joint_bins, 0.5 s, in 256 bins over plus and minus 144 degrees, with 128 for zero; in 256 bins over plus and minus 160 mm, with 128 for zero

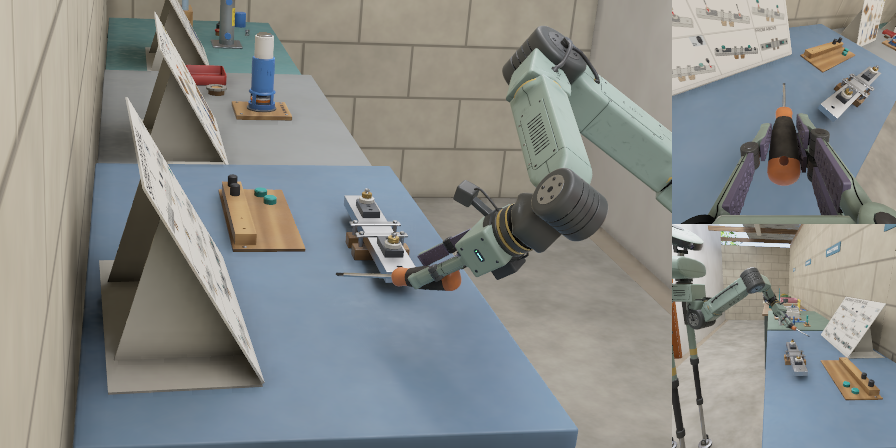R joints 26 124 -95 115 -98 109 118, 710 89 106, 50 -62 -61, -66 -73 20, 31. Torso joints 582. Base. Camera 1107 1438 681, -18 -92 -35, -98 17 7

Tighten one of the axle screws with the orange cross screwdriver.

159 120 152 145 125 122 81 0 128 128 128 128
